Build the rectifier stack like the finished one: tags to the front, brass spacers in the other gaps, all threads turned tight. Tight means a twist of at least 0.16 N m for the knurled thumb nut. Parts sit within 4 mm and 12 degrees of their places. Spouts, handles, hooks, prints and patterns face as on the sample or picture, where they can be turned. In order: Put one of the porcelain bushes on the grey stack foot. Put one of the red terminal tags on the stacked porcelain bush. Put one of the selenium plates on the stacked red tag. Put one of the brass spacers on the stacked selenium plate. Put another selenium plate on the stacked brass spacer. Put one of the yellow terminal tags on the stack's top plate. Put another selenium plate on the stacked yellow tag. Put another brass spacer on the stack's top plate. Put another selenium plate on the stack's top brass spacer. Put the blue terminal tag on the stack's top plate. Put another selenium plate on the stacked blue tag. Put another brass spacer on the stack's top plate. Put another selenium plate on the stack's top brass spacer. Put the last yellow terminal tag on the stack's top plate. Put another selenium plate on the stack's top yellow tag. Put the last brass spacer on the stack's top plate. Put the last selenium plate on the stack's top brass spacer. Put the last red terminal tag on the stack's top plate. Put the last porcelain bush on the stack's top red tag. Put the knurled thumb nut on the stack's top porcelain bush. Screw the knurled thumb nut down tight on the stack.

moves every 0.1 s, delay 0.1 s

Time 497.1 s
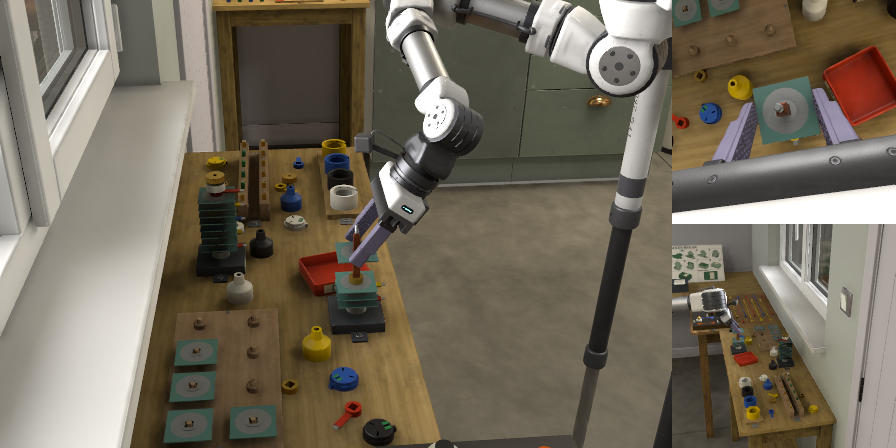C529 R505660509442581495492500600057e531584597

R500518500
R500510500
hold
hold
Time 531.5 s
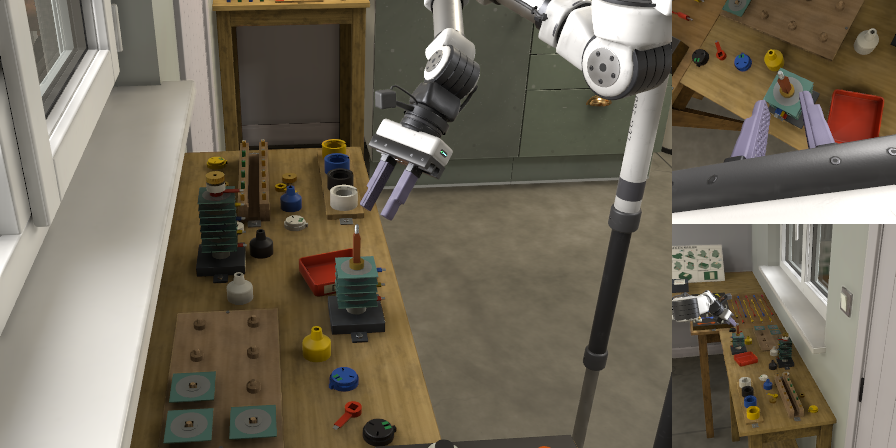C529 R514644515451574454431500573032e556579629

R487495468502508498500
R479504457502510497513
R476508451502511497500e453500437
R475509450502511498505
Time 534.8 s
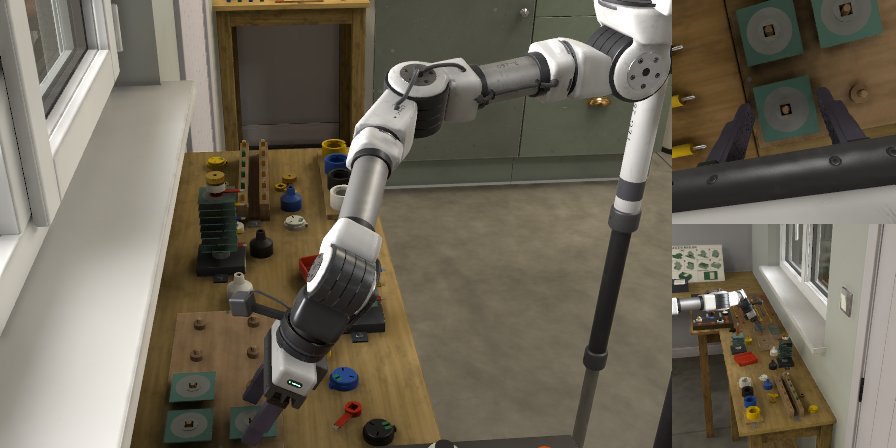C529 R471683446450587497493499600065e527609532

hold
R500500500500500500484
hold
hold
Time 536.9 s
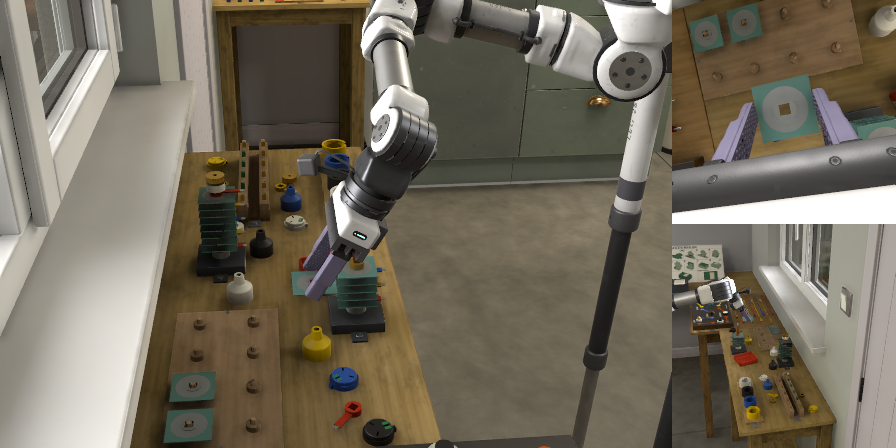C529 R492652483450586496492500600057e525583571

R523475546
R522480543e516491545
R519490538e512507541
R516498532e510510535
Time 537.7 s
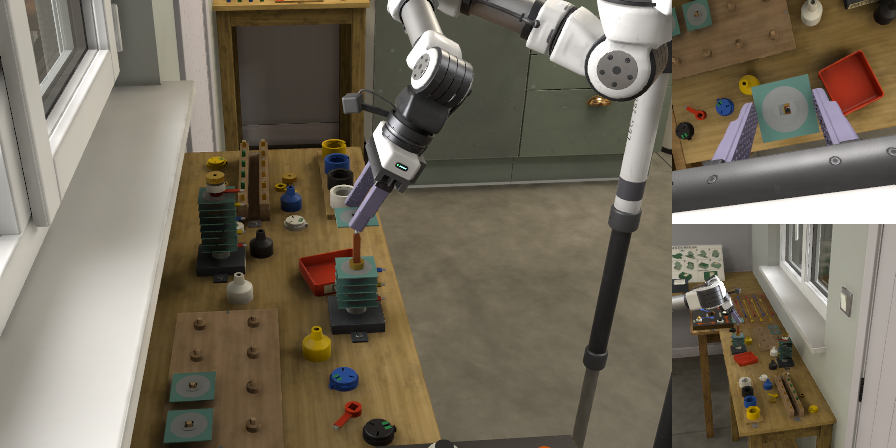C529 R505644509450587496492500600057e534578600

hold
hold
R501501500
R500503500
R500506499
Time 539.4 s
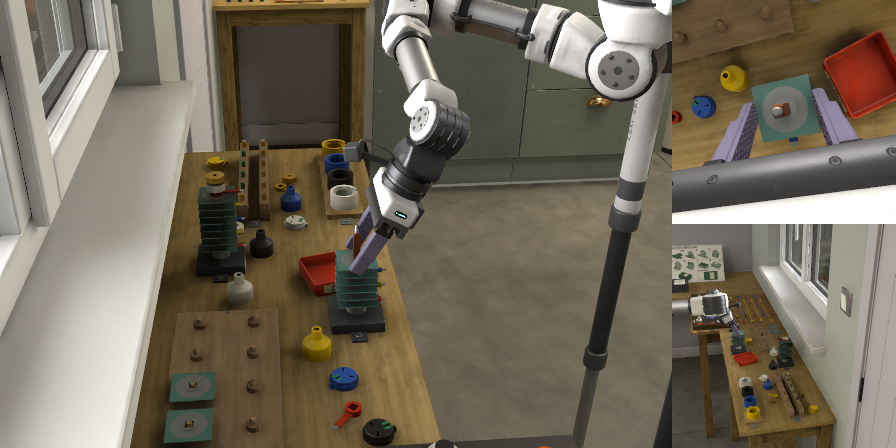C529 R505661509450587496492500600057e531588599

R500500500500500500511
hold
hold
hold
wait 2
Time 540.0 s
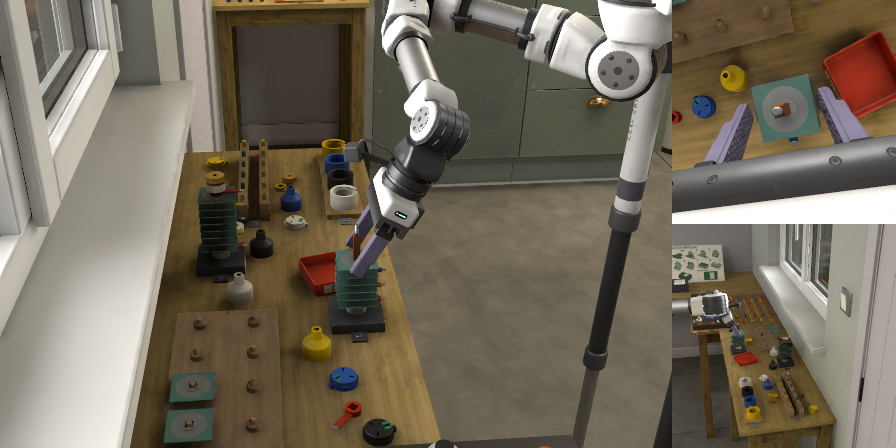C529 R505661508450587496492500600068e531588599

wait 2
R506498500
R513494501
R524489503
R531485507500501500500
R528487516500502499500
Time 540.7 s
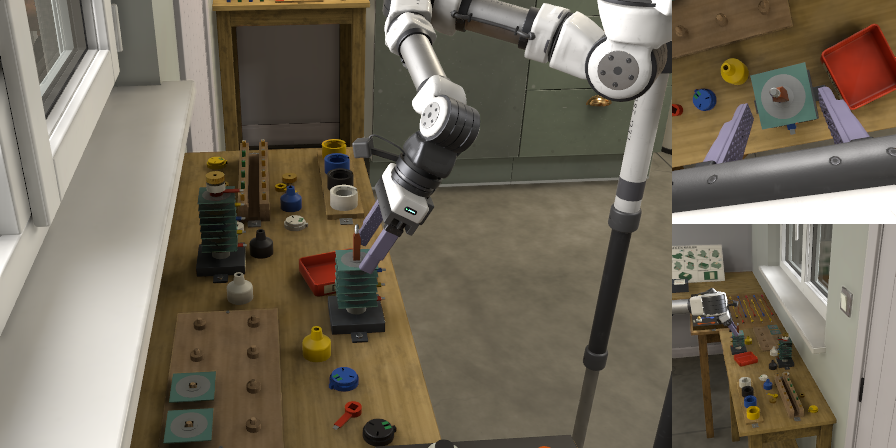C529 R510659509450587496492500600068e531586599

R517491525500504499493
R500499537500507498500
R488505545500509498488
R480509551500511498500e527500540
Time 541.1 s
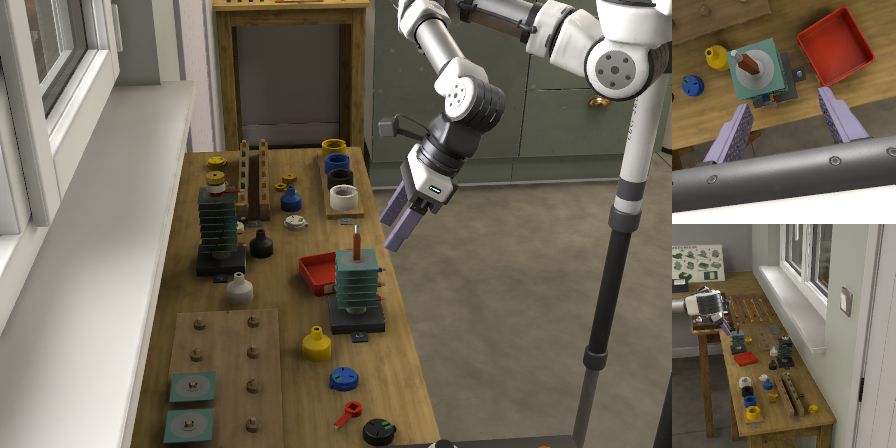C529 R517656518451587499498500600068e536584607

R478510553500511498490e530500540
R477509553500510498500e531501537
R478510553500510497496e531503534
R478509552500511498500
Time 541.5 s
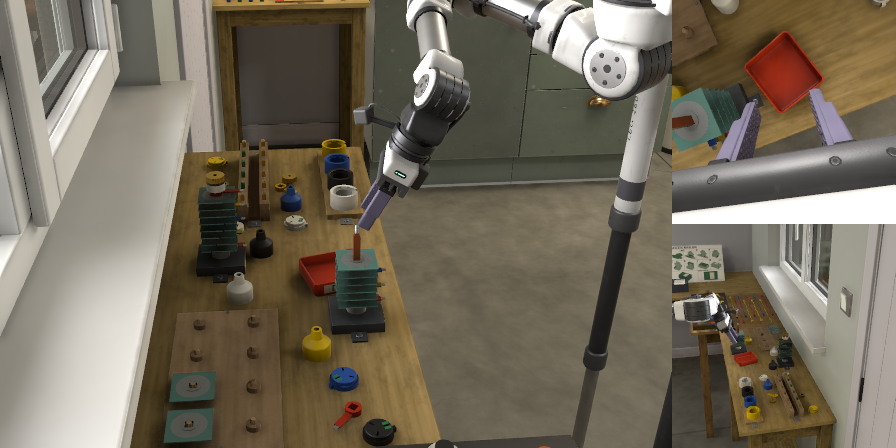C529 R509659539454589505512500599051e548584623

R478510552500511498495
R478509552500510498500
R478510552499510498496
R478509552499510498500
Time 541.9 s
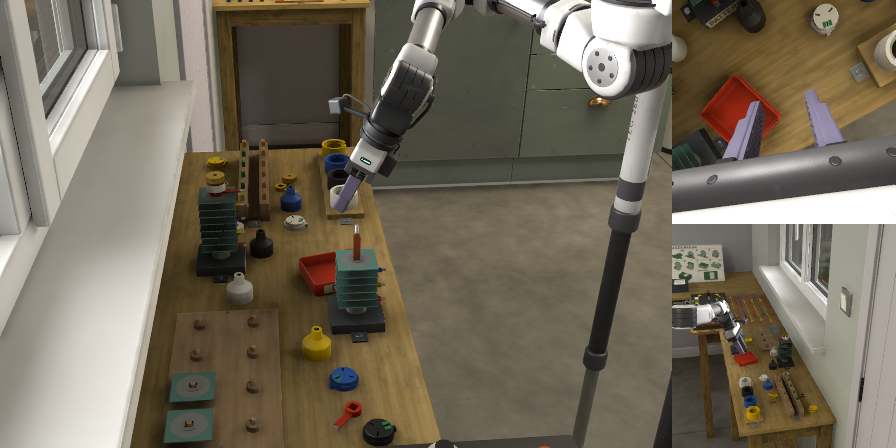C529 R500663560458590512526500597042e559586634

R478510552499511498495
R478509552500511498500
R478510552500510498495
R478509553499510499500
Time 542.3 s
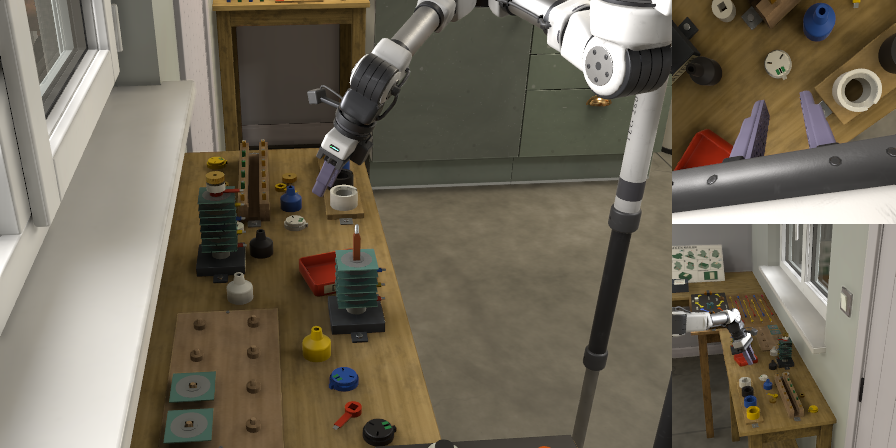C529 R491667581463591516540500592033e568589640

R478510552499510499494
R478510551499510498500
R479512548499510498500
R481516541499510499500
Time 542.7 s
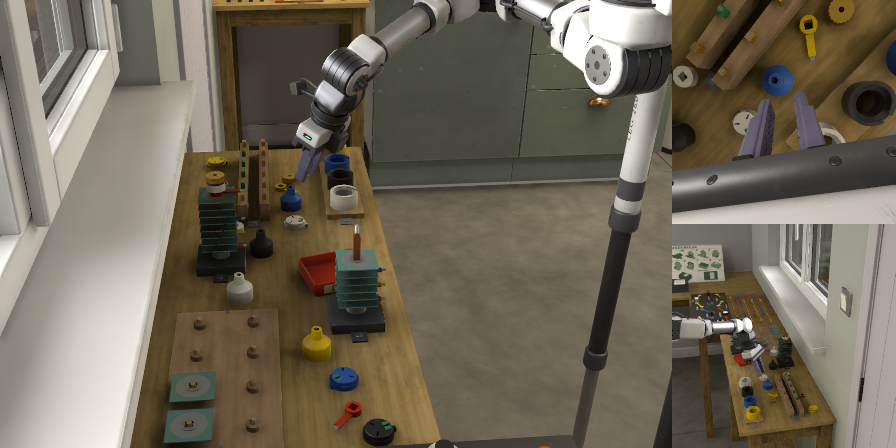C529 R482671602468593520552500585022e572592642

R485518532500508499500
R489517519500505499500
R494513510500503500500
R497507503
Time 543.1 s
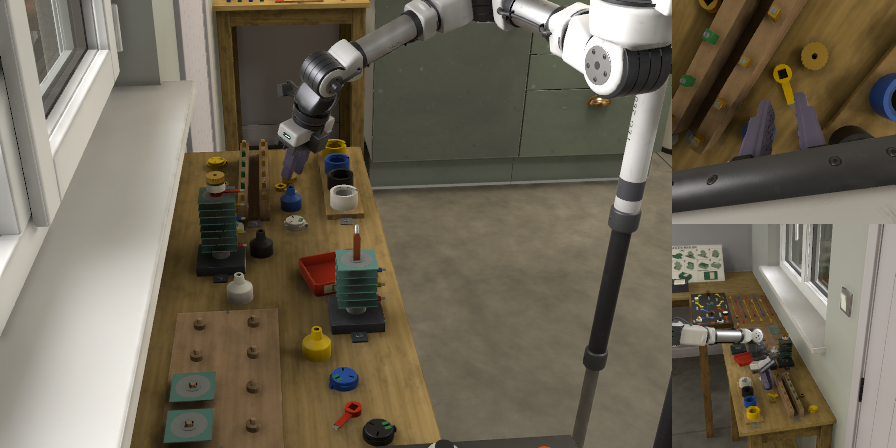C529 R476677616472593522562500579022e570597642

hold
hold
hold
R500503500500498500500
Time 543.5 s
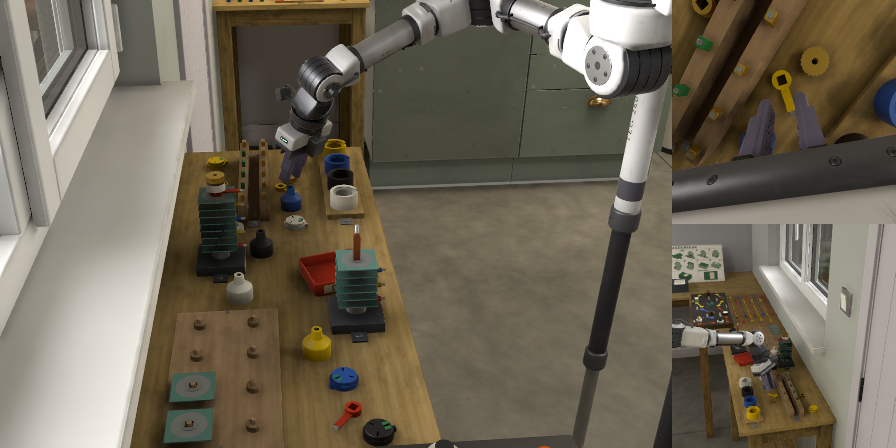C529 R475679616472593522562500578022e570598642

R501507501500496500500
R501513501500494500500
R501516501500493500500
R501514501
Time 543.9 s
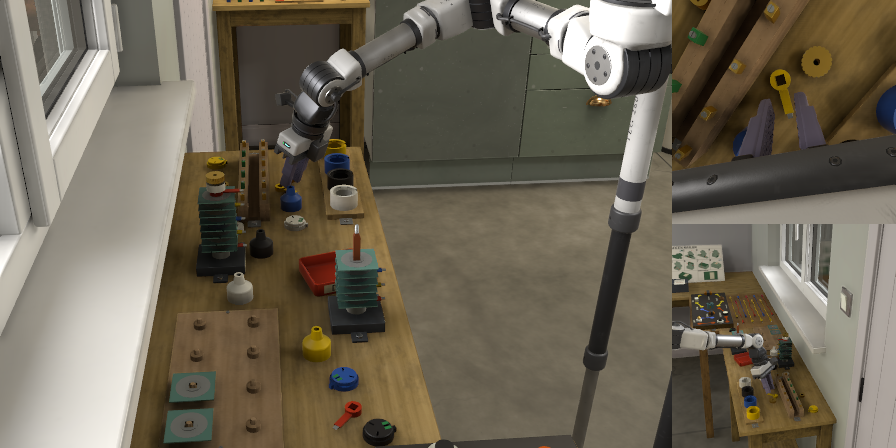C529 R475683617471593521558500582022e570599643

R501510501500498500500
hold
hold
hold
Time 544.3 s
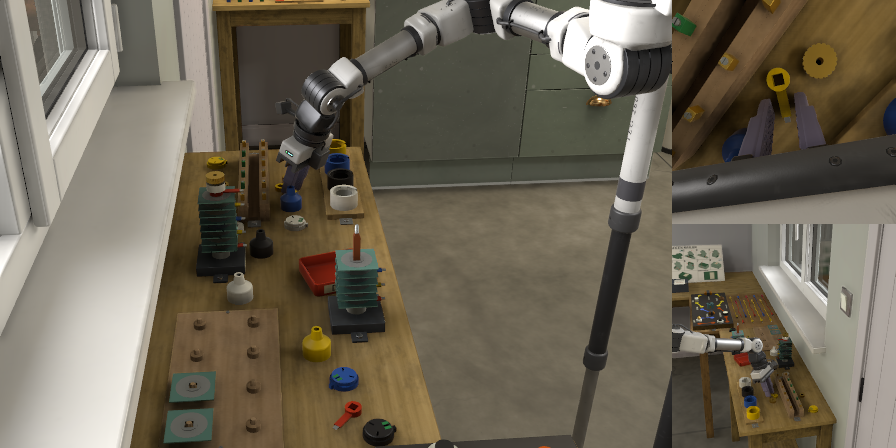C529 R476686617470593520555500583022e571602643

R500500500500500500478
hold
hold
hold
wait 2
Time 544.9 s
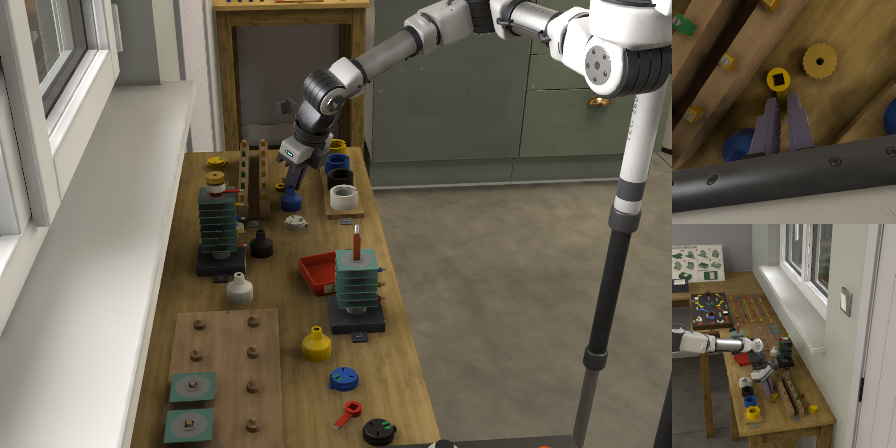C529 R476686617470593520555500584009e571602643

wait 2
R500497500e498496499
R500493500e501491500
R502483498e503488501
R506476495e506485502
R510465489500499500500
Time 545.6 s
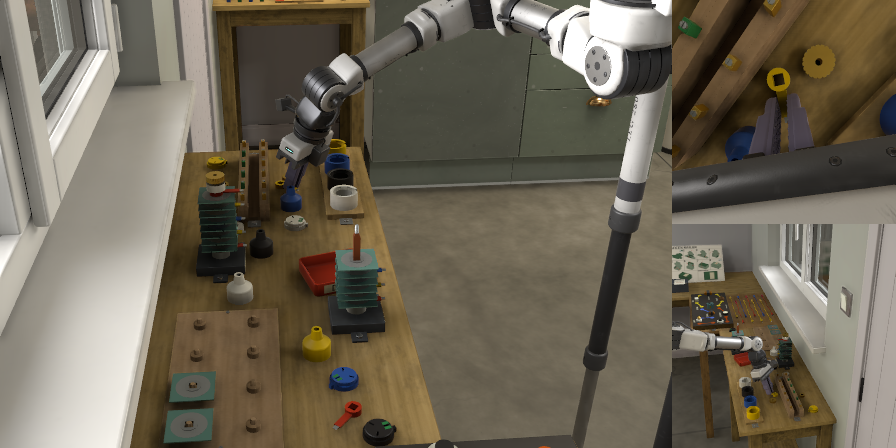C529 R476684617470593520555500584009e571599643

R514465482500498500500
R515467470500496500500
R516474461500493499500
R517480453500491499500
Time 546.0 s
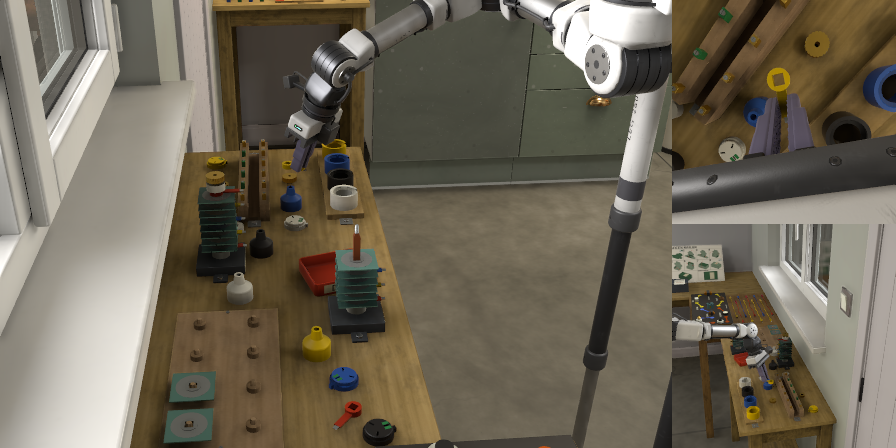C529 R481670610469593519553500585009e574591643

R516483449500491500500
R516485447500491500500
R516485447500491500500
R516485448500490500500
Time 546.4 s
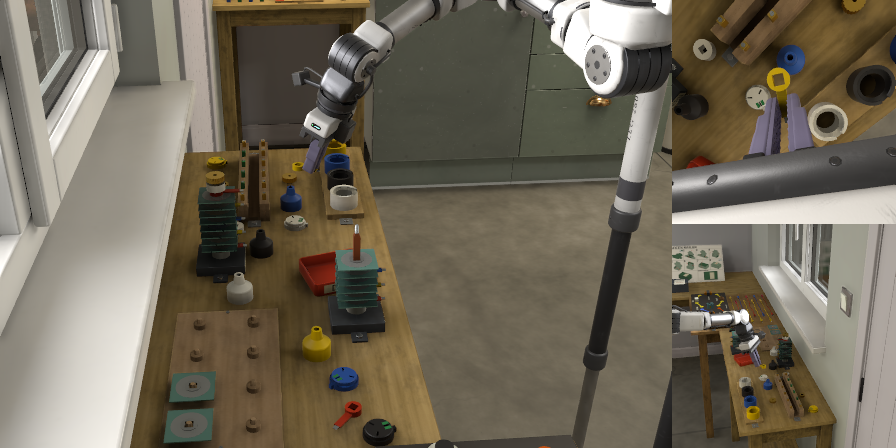C529 R487662590467593515542500591009e571585641

R516485447499490500500
R517485447499490499500
R517485447500491499500
R516485448500491500500
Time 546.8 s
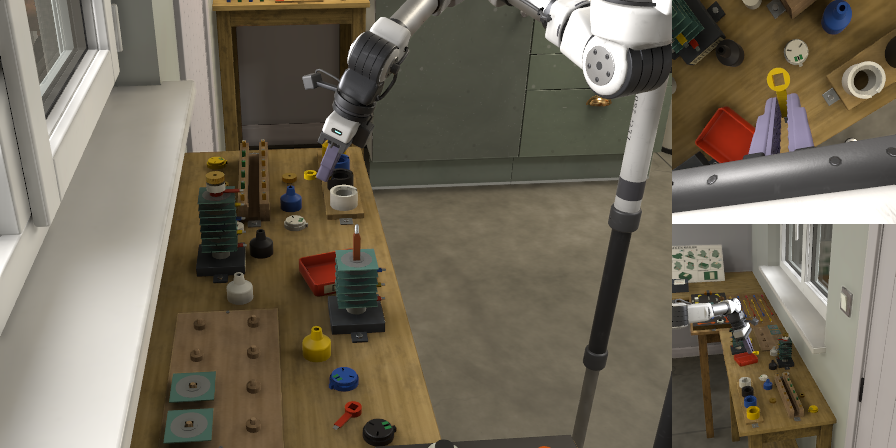C529 R494656569466593510529500596009e564582636

R516485448500490500500
R516485447500490500500
R517485447500491500500
R516485447500491500500
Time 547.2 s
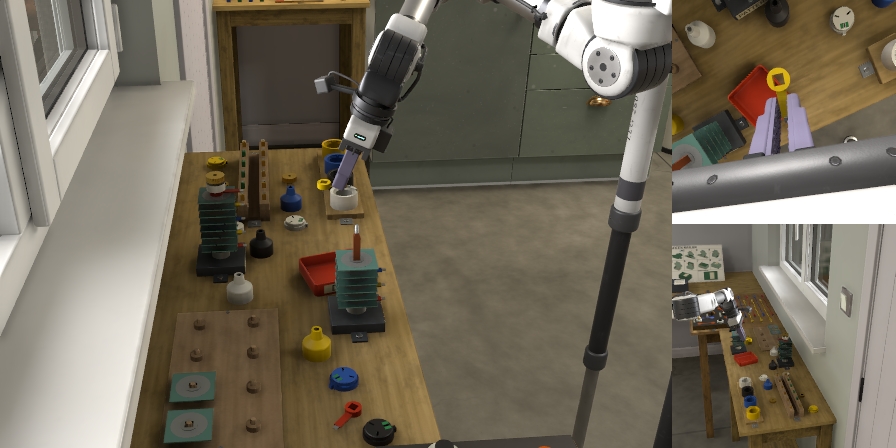C529 R501650547465593506516499599009e554578627

R516486448500490500500
R516486448499490500500
R516487449499491500500e475502466
R514492455500492500500e475513469
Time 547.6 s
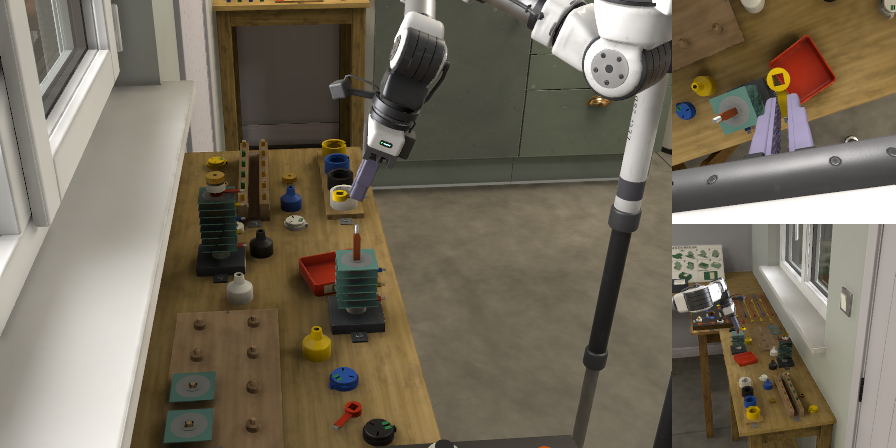C529 R507645526464593501503500600009e544575614

R512498463500493500500e479513472
R508502476500495500500
R505503486500497500500
R502503494
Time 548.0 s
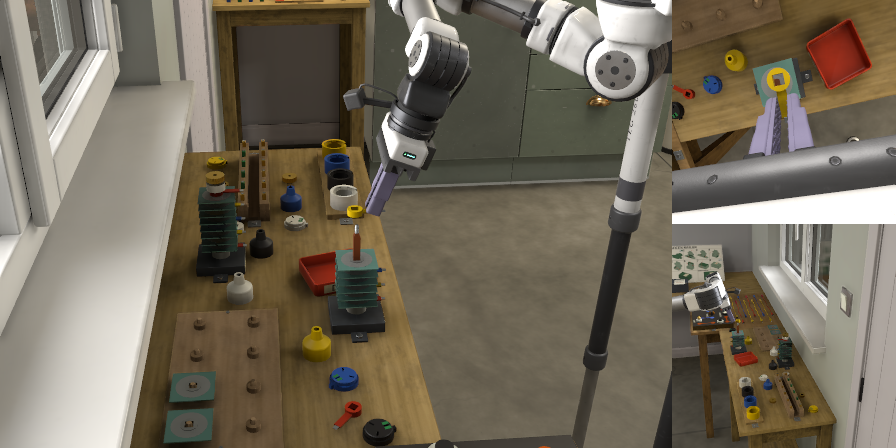C529 R512643511464593498493499600009e535578603

hold
hold
hold
R500501500500499500500
R500503500
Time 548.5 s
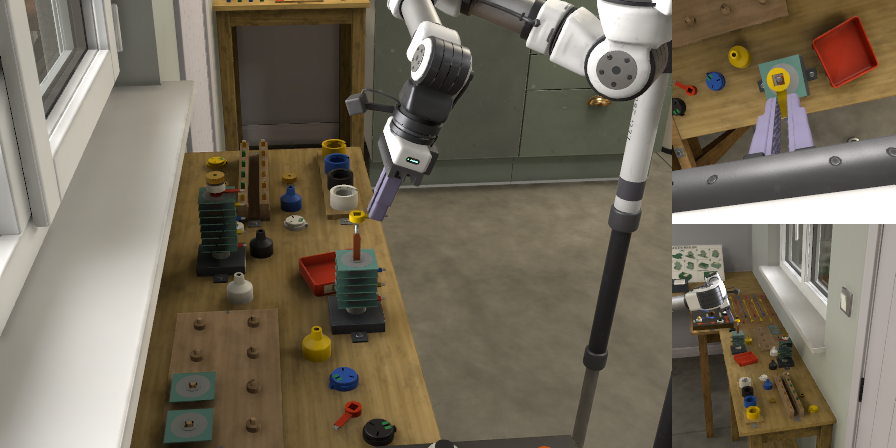C529 R513643509464593498492500600009e534578601

R499506500500499500500
R499509500500499500500
R500513499
R500515499500499500500
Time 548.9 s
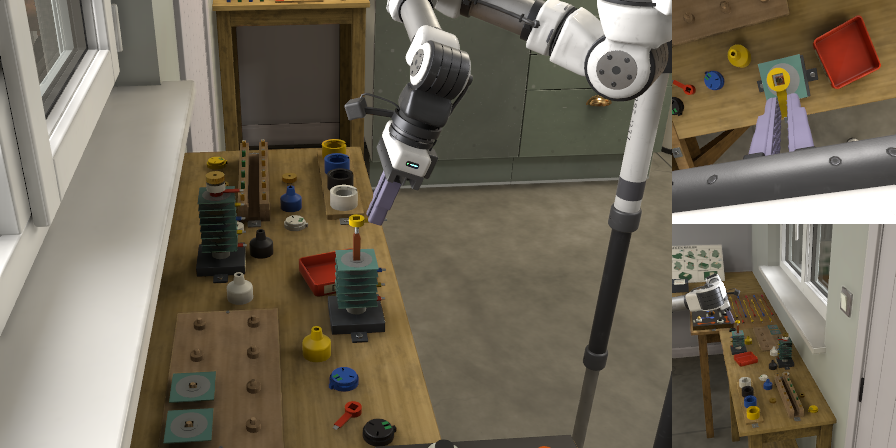C529 R512646509464593497491500600009e534580601

R500519500
R500522500
R500523500
R500521500
